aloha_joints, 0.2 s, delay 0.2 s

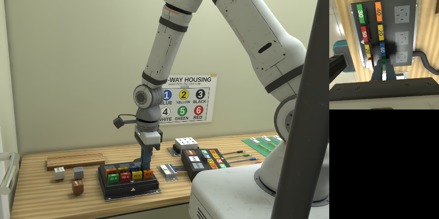R joints -36 35 127 -1 18 -54, 392 239 59, 0 0 -100, 100 0 0, 8. Torso joints 548. Base. Camera -356 488 488, 89 -36 -30, -35 -93 7
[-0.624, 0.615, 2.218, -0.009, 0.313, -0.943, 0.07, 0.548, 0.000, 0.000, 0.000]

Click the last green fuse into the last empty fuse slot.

[-0.625, 0.651, 2.211, -0.012, 0.286, -0.939, 0.00, 0.547, 0.000, 0.000, 0.000]
